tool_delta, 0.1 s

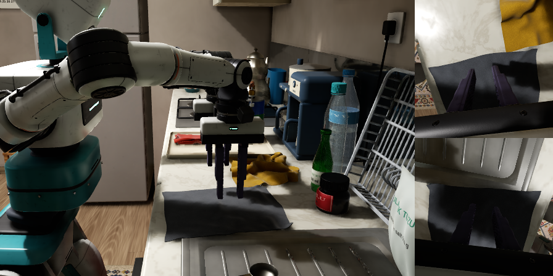R 51 356 765, 0 100 0, -100 -1 -9, 33. L 30 354 960, 0 100 0, 100 0 9, 33. Base. Camera 446, 0 29 96, 100 0 0

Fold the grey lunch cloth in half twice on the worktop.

R499499518501499498500 L498499519501499498500 B500500500
